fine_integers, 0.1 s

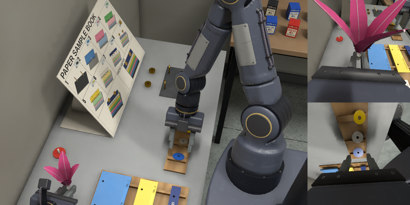R 282 -206 55, 1 43 -90, -100 2 0, 48. L 556 33 104, -4 -82 -57, -100 5 0, 12. Base. Camera 208 493 1134, 14 -61 -78, -98 -22 0
28215,-20602,5519,-19525,19955,4411,4793,55573,3327,10423,15928,-16760,8350,1151,0,0,0

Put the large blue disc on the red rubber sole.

28179,-20584,5509,-19528,19986,4446,4793,55602,3306,10447,15929,-16768,8340,0,14,-4,-3
